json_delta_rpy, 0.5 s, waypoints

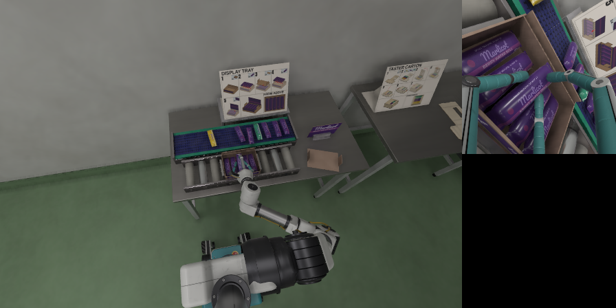R 546 -156 35, 84 -2 -55, 26 -87 42, 33, tips 0 -25 199, 17 10 199, -21 12 199. Base. Head -10 62. Camera 38 -19 1111, 46 -8 -88, -17 -99 0

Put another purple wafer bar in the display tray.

{"arm": {"position": {"x": 0.1, "y": 0.0, "z": 1.7}, "grip": 0.20, "thumb": {"thumb_x": 0.0, "thumb_y": -1.4, "thumb_z": 0.2}, "index": {"index_x": 0.9, "index_y": 0.7, "index_z": 0.4}, "middle": {"middle_x": -1.2, "middle_y": 0.8, "middle_z": 0.0}}, "base": {"forward": 0.1, "left": 0.1, "turn_left": 0.0}, "head": {"pan": 0.1, "tilt": 0.0}}
